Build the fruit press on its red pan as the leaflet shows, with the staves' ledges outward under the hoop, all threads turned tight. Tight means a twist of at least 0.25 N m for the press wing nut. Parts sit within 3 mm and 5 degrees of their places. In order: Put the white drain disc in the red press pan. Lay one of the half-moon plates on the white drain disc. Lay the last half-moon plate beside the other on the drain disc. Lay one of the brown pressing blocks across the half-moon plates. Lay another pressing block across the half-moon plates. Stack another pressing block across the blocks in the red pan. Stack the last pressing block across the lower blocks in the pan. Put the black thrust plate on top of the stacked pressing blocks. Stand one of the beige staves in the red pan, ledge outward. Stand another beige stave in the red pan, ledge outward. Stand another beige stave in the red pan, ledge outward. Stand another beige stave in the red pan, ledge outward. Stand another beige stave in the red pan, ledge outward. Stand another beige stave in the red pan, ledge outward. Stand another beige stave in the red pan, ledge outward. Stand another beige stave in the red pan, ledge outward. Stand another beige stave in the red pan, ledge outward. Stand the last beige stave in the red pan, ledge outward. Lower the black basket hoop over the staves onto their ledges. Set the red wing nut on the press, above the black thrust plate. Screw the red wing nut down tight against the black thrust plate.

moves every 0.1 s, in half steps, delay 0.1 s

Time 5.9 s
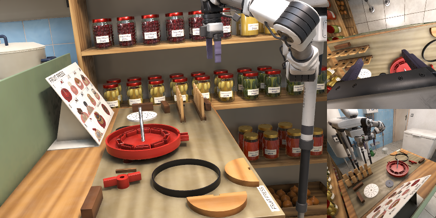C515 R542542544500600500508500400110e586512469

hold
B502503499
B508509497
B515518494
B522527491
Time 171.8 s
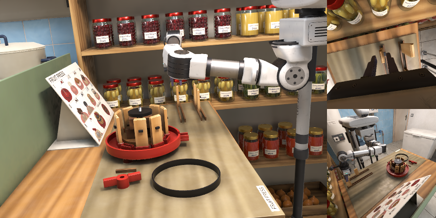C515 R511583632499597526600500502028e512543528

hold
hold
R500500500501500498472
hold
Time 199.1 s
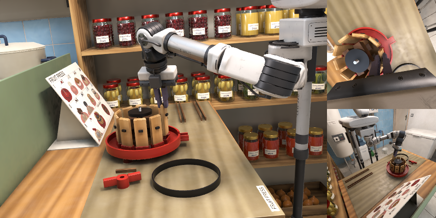C515 R494570499507597525596500472009e561539435

hold
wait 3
R500510500
R500518500
R500522500
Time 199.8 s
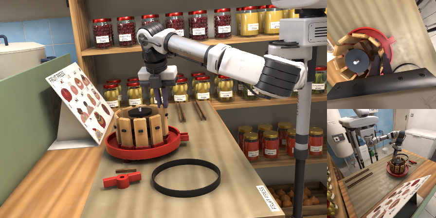C515 R494571499507597525596500472009e562540435

R500522500
R500522500
R500522500
hold
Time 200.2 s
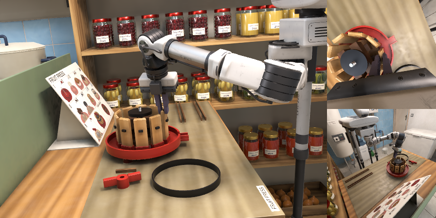C515 R494576499507597525596500472009e562543435

R500504500
hold
hold
R499504502500500500510
R499504502500500500505
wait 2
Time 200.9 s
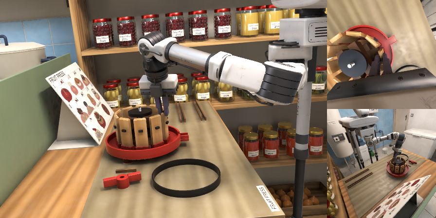C515 R494577499507597525596500472009e562543435

hold
hold
hold
hold
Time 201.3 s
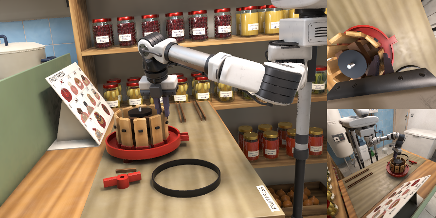C515 R494577499507597525596500472014e562543435

hold
hold
hold
R499474497
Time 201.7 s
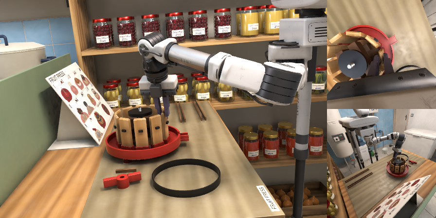C515 R494577499507597525596500472014e562543435

R499448490498502499516
R494438461494504501500e516436505
R486448428491506504500e528438501
R481476403489508507500e531462496
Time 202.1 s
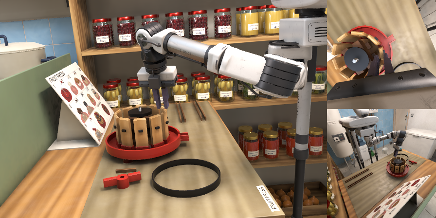C515 R493567493507597522596500471022e565533435

R479508395487508506500e532472494
R479538395485508505500e529486492
R480556400485510505500e524508489
R483576414487510506500
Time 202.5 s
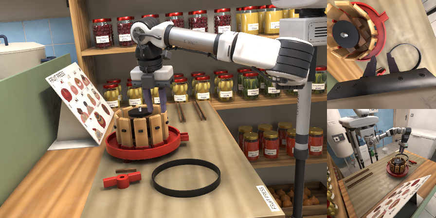C515 R489570472504599513594501465030e570531434

R485586427485508505500
R489594446485508505500
R493594462488508504500
R497580479492504505500
